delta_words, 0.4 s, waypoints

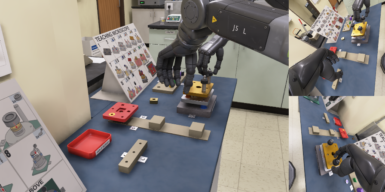R 245 307 928, 0 100 1, -91 0 -41, 30, tips 15 24 124, 24 69 125, 6 70 125, -10 41 66, -22 39 59. L 90 237 620, 0 100 0, 38 0 -92, 36, tips 15 -21 124, 21 -72 125, 4 -72 125, -12 -73 122, -27 -75 109. Base. Camera 439, -1 40 92, 100 2 0

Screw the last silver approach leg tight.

R left 1 away 1 ccw 31 close 1t500500500i500500500m500500500l500500500 L right 0 close 1t500500500i500500500m500501500r500500500l500500500 B500500500
